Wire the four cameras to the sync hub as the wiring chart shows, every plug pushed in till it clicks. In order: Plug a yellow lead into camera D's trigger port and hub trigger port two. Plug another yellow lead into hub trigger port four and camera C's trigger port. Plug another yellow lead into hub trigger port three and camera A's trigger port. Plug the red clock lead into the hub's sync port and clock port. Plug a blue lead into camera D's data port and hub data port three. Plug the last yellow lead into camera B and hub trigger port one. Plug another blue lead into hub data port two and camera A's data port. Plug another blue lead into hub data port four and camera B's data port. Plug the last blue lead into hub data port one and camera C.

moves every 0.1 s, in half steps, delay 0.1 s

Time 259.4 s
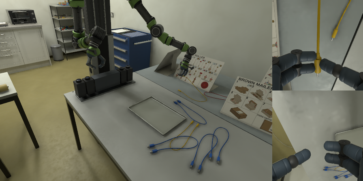C531 R434617508520597489583489554021t500480629i512518631m488518631e384592584 L610662578504599513428512431005t500511628i512490630m488490631e546569611

R448542483503548495500 L496490499493502485500
R435560474503562492500 L492474501492504484500
R423570467504574491500 L490458503493506483500
R417578465503584490500 L490446503491504481500
R412578465500588490500 L490442503488502479500
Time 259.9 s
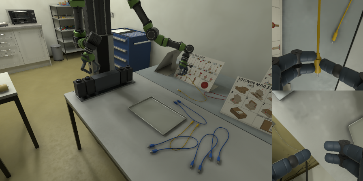C531 R424627504519597484597484519021t500480629i512518631m488519631e386591588 L609658577514599508428516432005t500511628i512490630m488490631e536578615

R414578466499586492500 L485436507478496479500
R417574468499582492500 L476426513468492480500
R426566472499574492500 L463414518456490483500
R433558477496566492500 L448402517449490486500
R445548481496556495500 L426388511446496486500
